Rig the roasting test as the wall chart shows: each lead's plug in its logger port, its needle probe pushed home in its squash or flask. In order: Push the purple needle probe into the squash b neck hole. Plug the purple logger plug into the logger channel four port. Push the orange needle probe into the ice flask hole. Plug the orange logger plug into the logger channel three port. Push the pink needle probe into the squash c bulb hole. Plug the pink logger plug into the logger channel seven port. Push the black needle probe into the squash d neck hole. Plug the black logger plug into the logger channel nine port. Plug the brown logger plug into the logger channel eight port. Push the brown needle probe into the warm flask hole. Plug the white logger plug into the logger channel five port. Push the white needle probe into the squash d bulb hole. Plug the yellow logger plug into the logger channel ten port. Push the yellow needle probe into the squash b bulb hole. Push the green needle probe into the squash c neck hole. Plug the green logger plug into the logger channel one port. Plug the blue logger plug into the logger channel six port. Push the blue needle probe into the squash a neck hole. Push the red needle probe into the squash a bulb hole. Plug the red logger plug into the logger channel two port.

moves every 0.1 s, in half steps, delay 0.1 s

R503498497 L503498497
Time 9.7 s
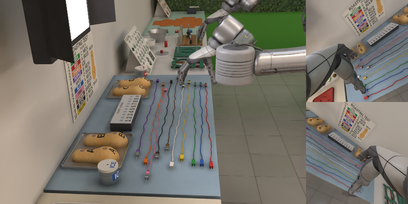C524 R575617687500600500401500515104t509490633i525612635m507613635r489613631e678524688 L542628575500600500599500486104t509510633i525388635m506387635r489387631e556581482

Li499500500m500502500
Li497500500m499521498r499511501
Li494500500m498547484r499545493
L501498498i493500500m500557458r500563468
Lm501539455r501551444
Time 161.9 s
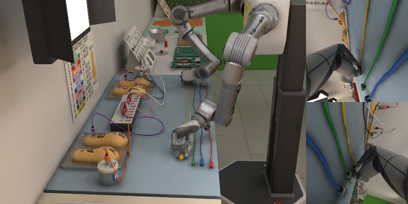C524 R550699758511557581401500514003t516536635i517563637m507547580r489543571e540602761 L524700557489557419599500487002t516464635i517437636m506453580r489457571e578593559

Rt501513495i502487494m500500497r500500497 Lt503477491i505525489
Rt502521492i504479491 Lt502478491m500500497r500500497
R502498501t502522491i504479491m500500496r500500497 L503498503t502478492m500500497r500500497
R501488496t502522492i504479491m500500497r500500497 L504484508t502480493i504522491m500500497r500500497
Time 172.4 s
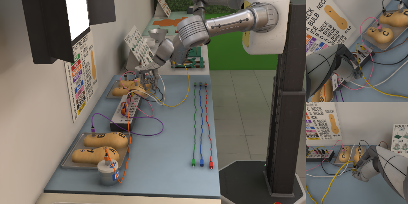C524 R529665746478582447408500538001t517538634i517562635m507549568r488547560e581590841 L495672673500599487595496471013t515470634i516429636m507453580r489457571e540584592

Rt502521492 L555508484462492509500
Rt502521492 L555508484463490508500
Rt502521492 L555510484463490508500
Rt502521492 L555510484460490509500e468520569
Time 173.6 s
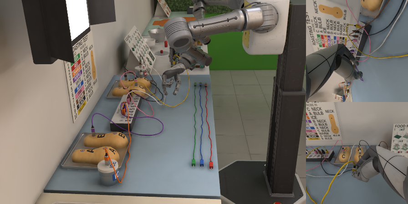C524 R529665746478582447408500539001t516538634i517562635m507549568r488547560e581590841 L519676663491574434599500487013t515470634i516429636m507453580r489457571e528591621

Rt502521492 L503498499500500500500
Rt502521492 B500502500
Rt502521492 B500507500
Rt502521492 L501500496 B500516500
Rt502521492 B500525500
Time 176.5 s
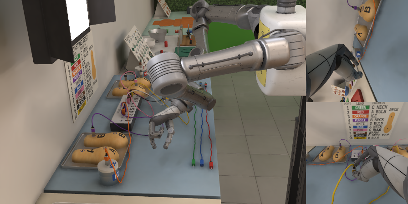C524 R514664622477582447408500540000t517539633i527561636m507549568r488547560e567590717 L503676539491574434599500486013t515470634i516429636m507453580r489457571e511591497

hold
hold
Rt504522492i504480492
hold
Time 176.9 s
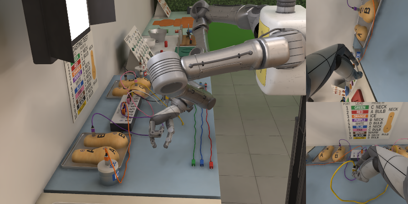C524 R514665623477582447408500539002t516537634i517561635m507549568r488547560e567590717 L503676540491574433599500486013t515470634i516429636m507453580r489457571e511591497

hold
Ri502478490
hold
hold
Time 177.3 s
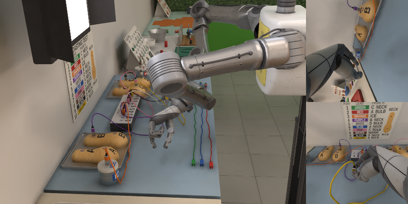C524 R514665623477582447408500540001t517538634i519562636m507549568r488547560e567590717 L503676540491574434599500486013t515470634i516429636m507453580r489457571e511591497

hold
hold
hold
hold
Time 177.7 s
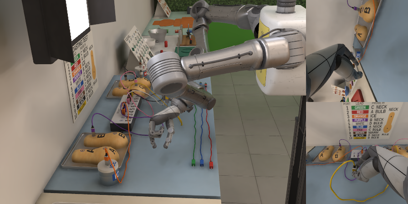C524 R514665623477582447408500539001t517538634i518562635m507549568r488547560e567590717 L503676540491574434599500486013t515470634i516429636m507453580r489457571e511591497

R490490492500502500500
R475480482500504500500
R451466467500506500500
R431454455502508501500
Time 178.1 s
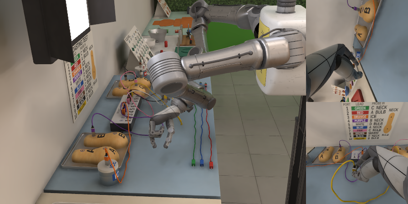C524 R510662620476582447409500541001t516538634i518562635m507549568r488547560e562588714 L503676540491574433599500486013t515470634i516429636m507453580r489457571e511591497

R421446449502510501500e440484450
R420446447500510500500e441482446 Le500500500
R417450448500510500500e440476439 Le499500502
R413456446501512503500i504479491e438476432
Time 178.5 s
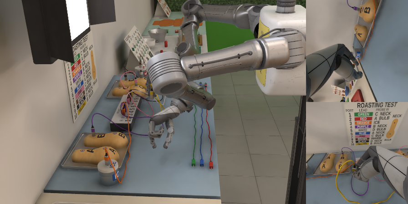C524 R493652610473582449412501547001t516538634i518562635m507549568r488547560e549584703 L503676540491574434599500486013t515470634i516429636m507453580r489457571e511591498

R409466447501512503500e441482424
R407478446500512500500e444488421
R404490447500510500500t505521492i495477489e448496421
R406500450501510503500t505520492e453512420
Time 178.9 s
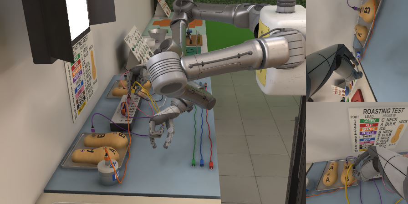C524 R473646599470582451416501554000t517539633i528560636m507549568r488547560e538580687 L503676540491574434599500486013t515470634i516429636m507453580r489457571e511591498

R422522458501510503500t506520492e461530428
R442548468499510502500t507521492i503480491
R468570482499508502500t507522492i504480492e486582463
R489578496t507522492e497590480
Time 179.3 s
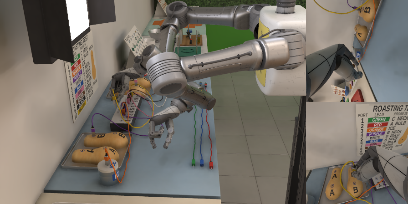C524 R458651591467582453419501559002t516538634i517562635m507549568r488547560e532585677 L503676540491574434599500486013t515470634i516429636m507453580r489457571e511591497

R499568502501504503500t507522492e502570488
R503550503t507521492i501478490e505560491
R504524501t507520492i500477490
Rt507520492
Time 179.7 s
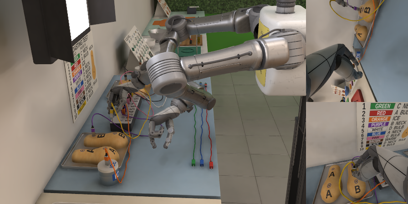C524 R456666591466582455421500561001t517539634i521562636m507549568r488547560e532601674 L503676540491574434599500486013t515470634i516429636m507453580r489457571e511591498

R502500501t507521492i498477489
Rt508520492i495476488
Rt508520492
Rt509521492i499477489
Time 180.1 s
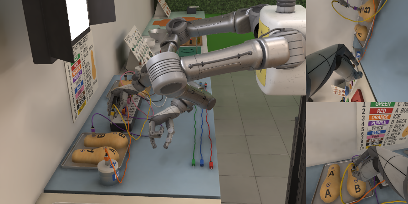C524 R456666590465582455421500561000t517539633i523562636m507549568r488547560e532602674 L503676540491574434599500486013t515470634i516429636m507453580r489457571e511591498

Rt510522492i502479491
Rt510522492i504481492
Rt510522492
R502504501498500499500t510522492
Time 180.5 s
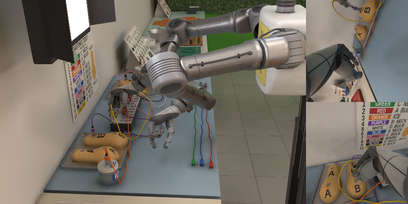C524 R456666591465582455421500561001t517538634i517562635m507549568r488547560e532602674 L503676540491574434599500486013t515470634i516429636m507453580r489457571e511591498

R504514501499500497500t510521492i502478491
R503528503498500493500t510520492
R503538503499500491500t510520492i501477490
R501534503498500493500t510520492i499476489
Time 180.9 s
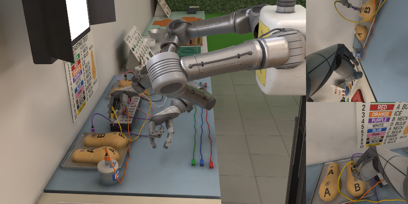C524 R456671591468583454421503561000t517539633i522563636m507549568r488547560e533605674 L503676540491574434599500486013t515470634i516429636m507453580r489457571e511591498

R504524501t510520492i501477490
R504512501t510521492i503479491
Rt510520492i495475488
Rt511520492
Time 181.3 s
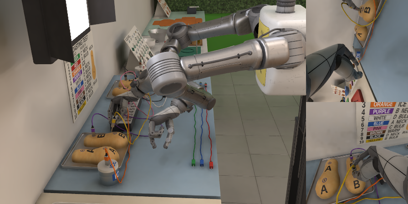C524 R456676591470583453421505561000t517539633i524562636m507549568r488547560e533607673 L503676540491574434599500486013t515470634i516429636m507453580r489457571e511591498

Rt511520492i502478490
Rt511521492i502479491
Rt511521492i499476489
Rt511520492i496476488
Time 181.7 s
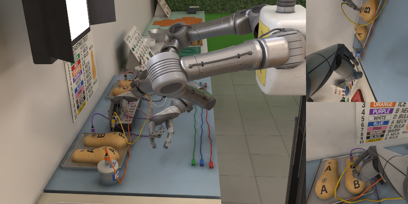C524 R456676591470583453421505561001t517539633i521562636m507549568r488547560e533607673 L503676540491574434599500486013t515470634i516429636m507453580r489457571e511591498

Rt511521492i504480492
Rt511521492
Rt511521492i503479491
R502498501499500497500t511521492e494490493
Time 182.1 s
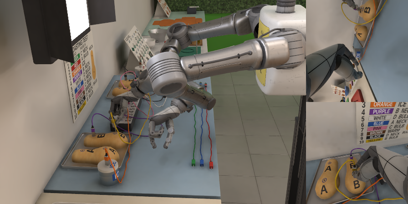C524 R456676591470583453421505561001t517539633i518563636m507549568r488547560e533607673 L503676540491574434599500486013t515470634i516429636m507453580r489457571e511591498

R502498501500500496500t511521492e494490493
R502498501499500491500t511521492e494488493
R502498501499500485500t511521492
R501498503500500483500t511521492
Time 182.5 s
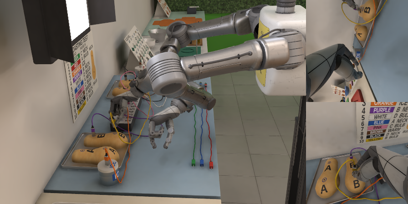C524 R456676591473584453421508561001t517539633i517563636m507549568r488547560e532605673 L503676540491574434599500486013t515470634i516429636m507453580r489457571e511591497

R502496501500500487500t511521492
R502498501499500491500t511521492
Rt511521492
Rt511521492
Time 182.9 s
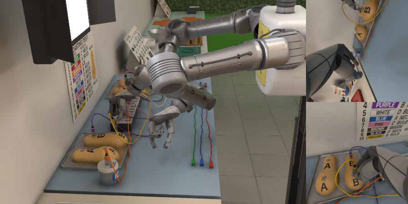C524 R456676591481586452422517561001t517539633i517563636m507549568r488547560e531602672 L503676540491574434599500486013t515470634i516429636m507453580r489457571e511591497

Rt511521492
Rt511521492
Rt511521492
Rt511521492
R503498499501500503500t511521492
R503498499502500507500t511521492
R504498500503500516500t511521492
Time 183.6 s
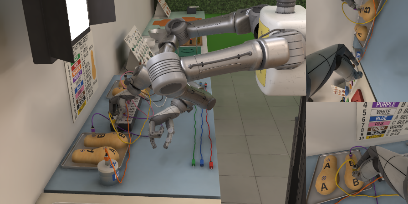C524 R456676591481586453422516561001t517539633i517563636m507549568r488547560e531602672 L503676540491574434599500486013t515470634i516429636m507453580r489457571e511591497

R504498500502500522500t511520492
R507498498504500525500t511520492
R506498496504500525500t511520492
R505500498501500520500t511520492e513544500
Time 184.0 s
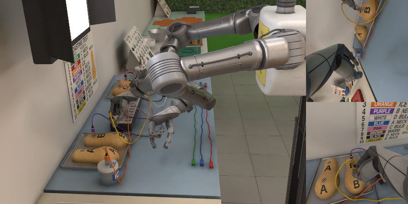C524 R456675591469584455421504561001t517539633i517563636m507549568r488547560e533606673 L503676540491574434599500486013t515470634i516429636m507453580r489457571e511591497

R504500500499500515500t510520492
R504500501499500508500t510520493e508528501
Rt510520493
Rt510520493
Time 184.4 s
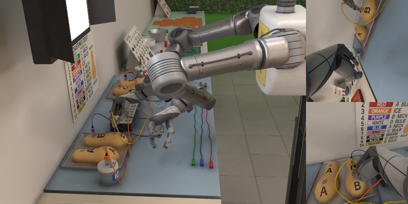C524 R456675591461580455421495561001t517539633i517563636m507549568r488547560e535613673 L503676540491574434599500486013t515470634i516429636m507453580r489457571e511591497

Rt510521492
Rt510521492
R502498501t510521492
Rt510520492
R501498503t510520492
Rt510520492
Rt510520493
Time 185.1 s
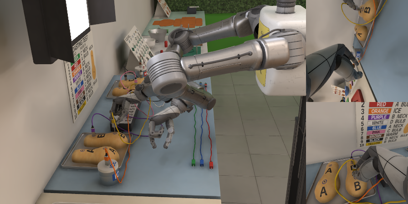C524 R456676591461580455421495561001t517539633i517563636m507549568r488547560e535614673 L503676540491574434599500486013t515470634i516429636m507453580r489457571e511591497

Rt510520493
Rt510520493
R502500501t510520492
R503502499t510521492
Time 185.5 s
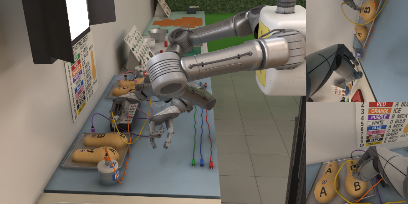C524 R456676591461580455421495561001t517538634i517563636m507549568r488547560e535614674 L503676540491574434599500486013t515470634i516429636m507453580r489457571e511591497

R503508499t510520492
R503512499t510520493i504478491e505520493
R504514500t510520493e508530495
R504514500t510520493i502477490e510532495
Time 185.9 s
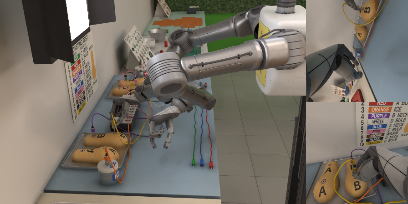C524 R456678591461580455421495561001t517539633i521563636m507549568r488547560e536617673 L503676540491574434599500486013t515470634i516429636m507453580r489457571e511591497

R502512501t510520493i499475489e508526495
R499506502t510519493i497475488
Rt510519493i497475488
Rt511520493i500476489
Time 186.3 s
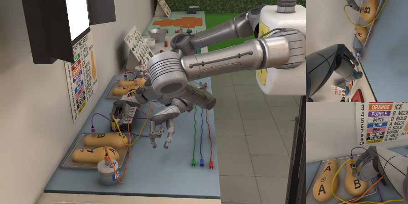C524 R456679591461580455421495561000t517539633i522562636m507549568r488547560e537620673 L503676540490574434599500486013t515470634i516429636m507453580r489457571e511591498

Rt511520492i502477490
Rt511521492i504479492
Rt511521492
Rt511531486i506470485m500500501r500499501
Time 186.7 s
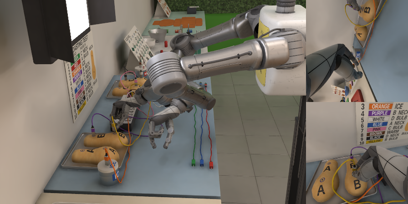C524 R456680591460580455421495561001t517538634i518562636m507549568r488547560e537620673 L503676540491574434599500486013t515470634i516429636m507453580r489457571e511591498

Rt512539479i508461476
R503500499t512540478i508460475
R503506499t512541477i509460476
R504510501t512541477m500500499r500501499
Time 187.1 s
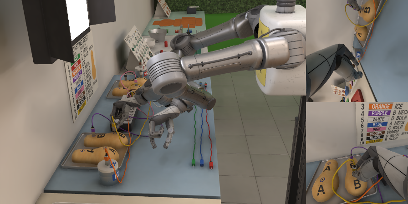C524 R456680591460580455421495561000t517539634i517562635m507549568r488546561e537620673 L503676540491574434599500486013t515470634i516429636m507453580r489457571e511591498

R504512501t512540478
R502514501t512540478
R502518501t512539478
R502520501t512539478
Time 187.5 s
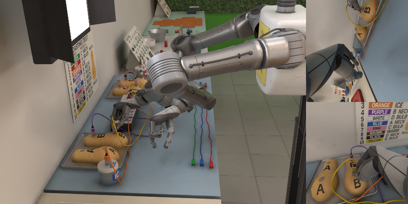C524 R456682591460580455421494561000t517540633i517563635m507549568r488547560e538622673 L503676540490574434599500486013t515470634i516429636m507453580r489457571e511591498

R503516499t512540478
R503512499t512540478i510459475
R502512501t512539479i510459476
R502510501t512539479
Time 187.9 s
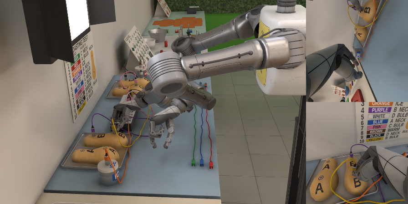C524 R456684591460580455421494561000t517540633i517563635m507549568r488547560e538623672 L503676540490574434599500486013t515470634i516429636m507453580r489457571e511591498

R502506501t512539479i510458475
R502502501t511539479
Rt511539479
Rt511539479
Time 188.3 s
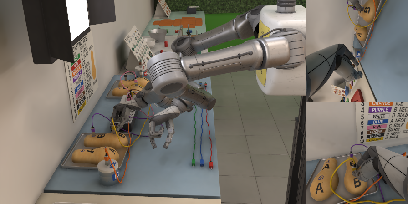C524 R456683591460580455421495561000t517540633i517563635m507549568r488547560e538623672 L503676540491574434599500486013t515470634i516429636m507453580r489457571e511591498

Rt511539479
Rt511539479
Rt507523491i505475489
R502502501t500502499i500497499
R503500499t500499500i500501500
R503498499
Ri500500499
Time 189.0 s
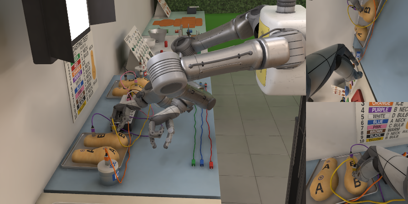C524 R456684591460580455421495561003t516538634i517565636m507549568r488547560e538623672 L503676540491574434599500486013t515470634i516429636m507453580r489457571e511591498

R502496501t500499500i500500499
R505488504t499496500i499504500
R508474507t499493500i499507500m500499505r500498505e495482509 L506500502
R514458514i499505500m500499504r500499505e495470519 L507500503
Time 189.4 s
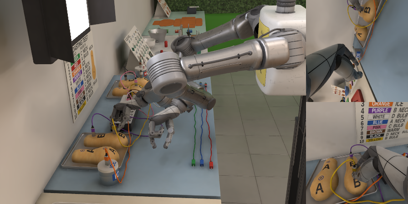C524 R457681591460580455421495561009t516533634i516569635m507548569r489546561e538622673 L503676540491574434599500486013t515470634i516429636m507453580r489457571e511591498

R520438520i500502500m499499508r500499506e497460531 L508500501e498494512
R528432534504500500500m499500505r501499506e504454542 L510502502497500501500e495488519
R537440550510498497500t500500501i500499500m500501504e509450550 L511502504e493490525
R545460568515496493500m500500502r500498504e517452558 L515504506497500501500e495496524
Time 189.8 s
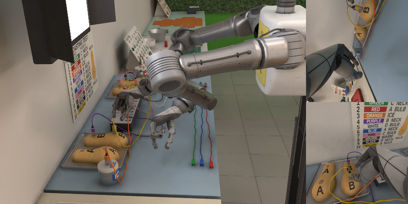C524 R461670597460581457421494561013t515530634i516572636m507547576r489545569e538615679 L504676540490574433599500486013t515470634i516429636m507453580r489457571e510590500

R551482581521494491500m500500502r500499502e525452565 L518506504496500499500
R554496589524494488500m500500502e528454562 L519506505496500499500
R558502592526494488500m500500502e533458561 L519506505497500501500e498504523
R557500594526494488500m500500502e538458559 L519506505497498501500e493496531
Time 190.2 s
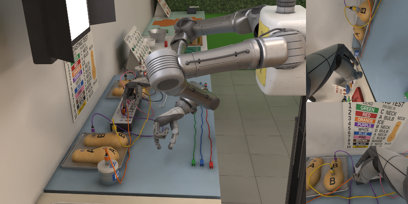C524 R472667614467589468418490557013t515530635i516571635m507548578r489543571e543605693 L508678541490572431599500486013t515470634i516429636m507453580r489457571e510591504

R557500594526492486500e539458555 L519506505496498500500e494496534
R558502592526494486500m500500501e541458551 L519506505496500500500e494500532
R556502591526494488500e542460548 L522508504496500500500e496500535
R558502590526494488500e545460547 L520508503e497498531
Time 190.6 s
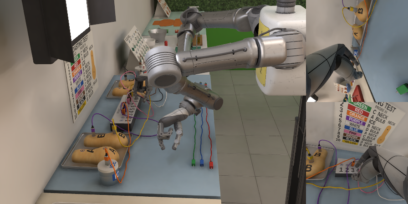C524 R484668634476596483415487551012t515530635i516571635m507547579r489543571e552597705 L511679542490570429599500486013t515470634i516429636m507453580r489457571e509590510

R558502590528492487500 L520508503496500500500e497500535
R559500588528492487500 L519506505e498500533
R561500589528494487500 L519506505496500500500e498500533
R561502587528494487500 L520506503e500500534
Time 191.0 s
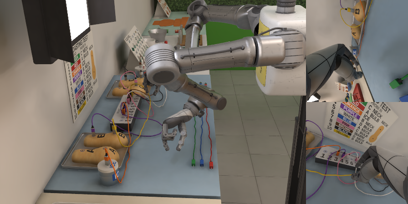C524 R497668654484599501411485544012t515530635i516571635m507547580r489543571e563589714 L515681543490568428599500486013t515470634i516429636m507453580r489457571e508590518

R561502587529494485500 L520508503496498499500e500500534
R561502587529494485500 L520508503e501498532
R562502585528494487500 L520506503497500501500e502502535
R560500584528492487500 L520506503497500501500e502500535
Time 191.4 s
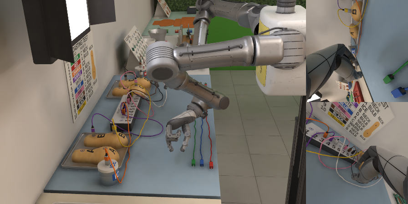C524 R510669673493598521408486536012t515530635i516571635m507547580r489543571e574582722 L519683544490566426599500487013t515470634i516429636m507453580r489457571e508591525

R562504585528492487500 L520508503496500500500e503502537
R560502584528494487500 L520506503496498500500e504500540
R562504585528494487500 L520508503496498500500e505504538
R562502585528494487500 L520508503e505502534
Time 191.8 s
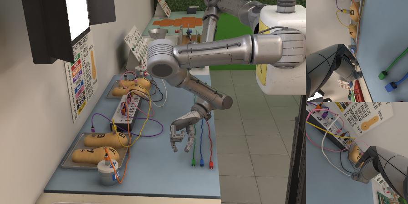C524 R523670692500592540405488529012t515530635i516571635m507547580r489543571e587578727 L523684545490564424599500487013t515470634i516429636m507453580r489457571e509591533

R562502585530494488500 L520506503497500501500e506500536
R560502584530494488500 L520506503496500500500e506500536
R562504585528494487500 L520506503e506500534
R562506585528494487500e564500511 L520508503498500499500e511502534
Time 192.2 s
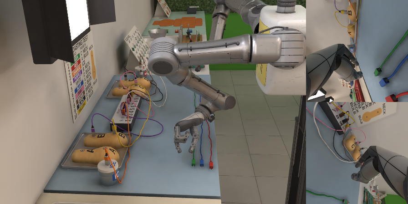C524 R536670712506581558403491522012t515530635i516571635m507547580r489543571e599575730 L527686546490562422599500487013t515470634i516429636m507453580r489457571e510592540

R561508587528492489500e560500510 L521508501496500500500e507502539
R559514582525494490500 L520506503e509504533
R549522574521496491500e533506504 L518506503497500501500
R541532562518496492500 L516508502497500501500
